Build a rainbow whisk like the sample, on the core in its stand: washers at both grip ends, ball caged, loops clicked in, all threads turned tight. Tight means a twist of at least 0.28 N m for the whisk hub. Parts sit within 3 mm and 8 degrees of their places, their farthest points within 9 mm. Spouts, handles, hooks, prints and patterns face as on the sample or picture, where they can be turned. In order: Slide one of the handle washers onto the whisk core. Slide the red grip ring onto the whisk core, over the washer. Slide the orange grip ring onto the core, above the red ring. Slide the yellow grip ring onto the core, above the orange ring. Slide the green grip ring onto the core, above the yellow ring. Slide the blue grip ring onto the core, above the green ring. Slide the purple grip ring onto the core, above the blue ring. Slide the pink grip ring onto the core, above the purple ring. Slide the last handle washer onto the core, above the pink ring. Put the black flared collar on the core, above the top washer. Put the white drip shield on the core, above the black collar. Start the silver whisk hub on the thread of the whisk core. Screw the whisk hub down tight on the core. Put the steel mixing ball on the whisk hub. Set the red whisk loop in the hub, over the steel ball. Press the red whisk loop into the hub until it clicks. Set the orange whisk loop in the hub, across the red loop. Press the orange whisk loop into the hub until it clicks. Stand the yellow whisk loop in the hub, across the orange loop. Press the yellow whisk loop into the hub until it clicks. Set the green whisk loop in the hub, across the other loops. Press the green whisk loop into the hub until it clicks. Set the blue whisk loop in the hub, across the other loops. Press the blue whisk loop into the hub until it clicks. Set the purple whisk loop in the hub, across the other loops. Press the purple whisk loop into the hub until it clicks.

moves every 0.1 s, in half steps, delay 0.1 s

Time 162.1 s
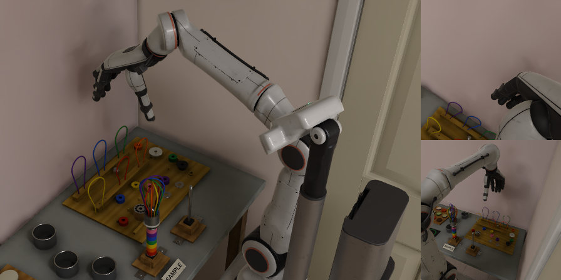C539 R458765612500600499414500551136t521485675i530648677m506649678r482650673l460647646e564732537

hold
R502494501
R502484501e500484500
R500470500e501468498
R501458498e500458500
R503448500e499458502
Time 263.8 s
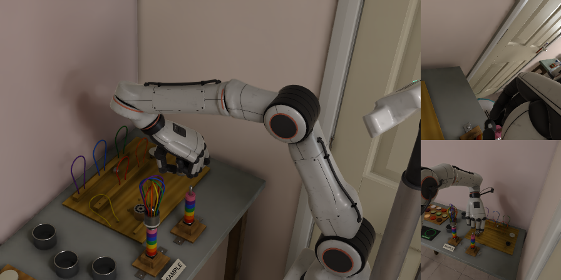C539 R499805590499600501600501504008t524545655i525587656m509562598r486558588l469556579e555714541

R528500440497506497500
R518512463497506497500
R510512482
hold
hold
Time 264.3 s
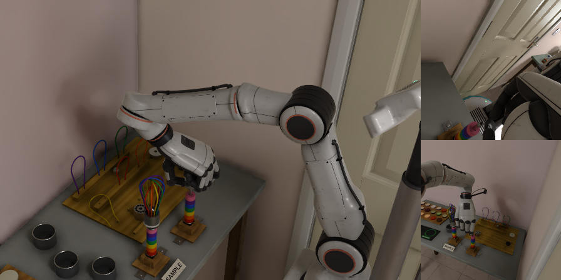C539 R504805579500600500600500499008t524545655i525587656m509562598r486558588l469556579e562709536

hold
R504502511504500498500
R503506521508500499500
R503508518506500500500
R503506508503500500500
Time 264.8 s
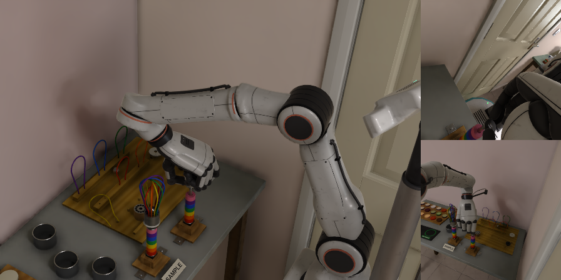C539 R504806582501600503600499499008t524545655i525587656m509562598r486558588l469556579e561710536

R503506503
R502506501
R502506501
R503504500
R504506498
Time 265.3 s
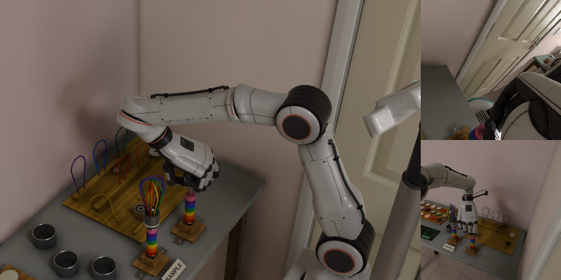C539 R504808583501600504600499500008t524545655i525587656m509562598r486558588l469556579e560710537

R501510498t501503499i500498500
R501514498
R502516501
R503518500
R503520500
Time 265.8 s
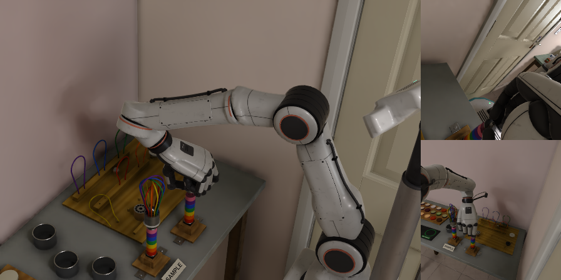C539 R504812583501600504600499499008t525545655i525587657m509562598r486558588l469556579e559711537

R503516500
R503508500t500502499i500498499
R503504500t500501500i500499500
Rt500499500i500501500
Rt500498500i500502500
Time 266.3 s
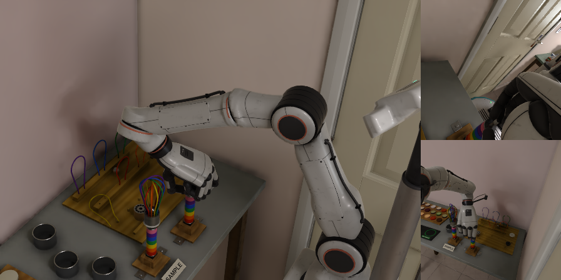C539 R504815582501600504600499499008t525545655i525587657m509562598r486558588l469556579e558711538

Rt500497500i500503500
Rt500497500i499504500m500500503r500500503l500500502
Rm500499505
Rm500499505r500500503l501500502
R503486500i500500499m499500503r500500503l501500502
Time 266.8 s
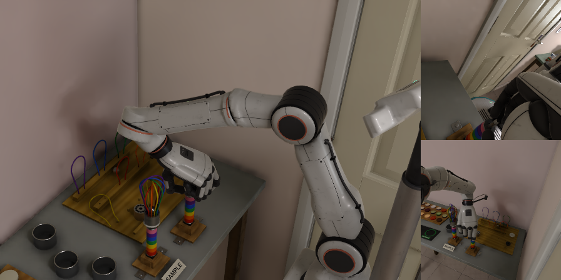C539 R504815582501600504600499499013t524542655i524592657m509562602r486557590l469556581e558711538

R502472501m499500502r500500503l501500502
R502454501497500500500l500500502
R502446507494498500500l501499502
R500460521496492502500m500501501
R499486541497486500500t500497499i500503500
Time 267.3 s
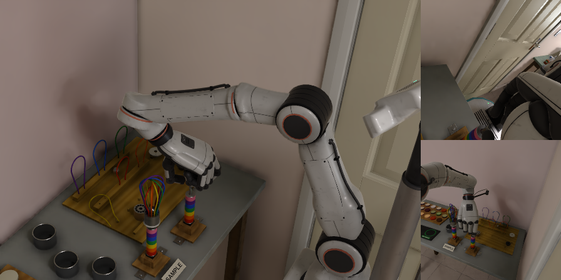C539 R504806583500600501600500501014t524542655i524592656m508561604r486557593l470556584e560710537

R496516563498478499500t499491500i499508500
R493540579498472499500i499508500
R494550584500470500500
R494556587502468501500
R494558584503468503500
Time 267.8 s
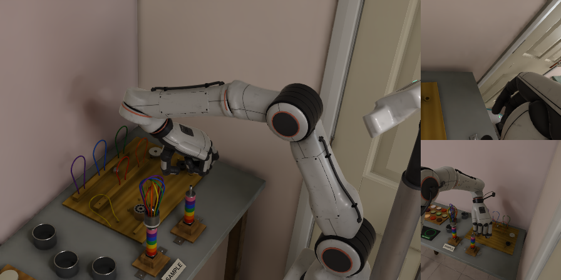C539 R502814602501600499597499524027t523533655i523600656m509562605r486557594l470555585e556713542

R494556581503468503500
R494556584503468503500
R493556586503468503500
R492556583503470503500
R494558584503470503500
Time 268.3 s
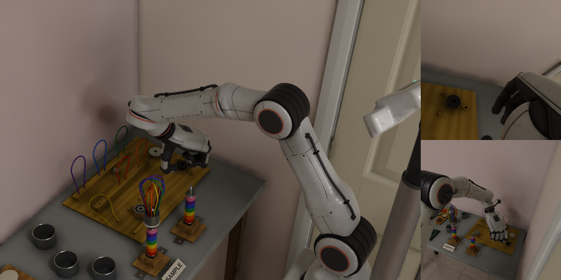C539 R500829625501600499586500551027t523533655i523600656m509562605r486557594l470555585e551719551

R493554579503470503500
R496546570504472501500
R497534553504480501500
R497522531503488503500
R498508514
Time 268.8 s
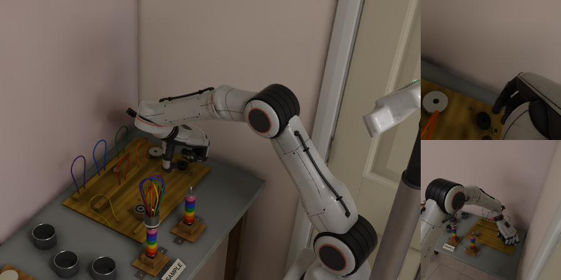C539 R498842643501600499572500569027t523533655i523600656m509562605r486557594l470555585e547726560

hold
hold
hold
hold
R505506504500498500500
R506512508
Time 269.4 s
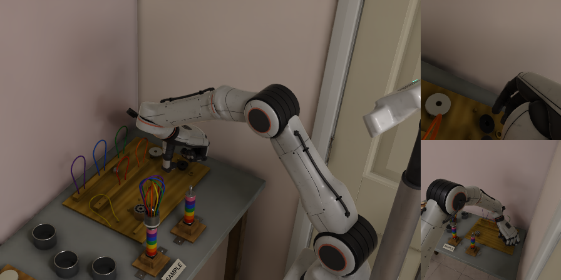C539 R498843644500600500571500570027t523533655i523600656m509562605r486557594l470555585e547726561

R508518506
R503520503
R501516498
R501506498
hold
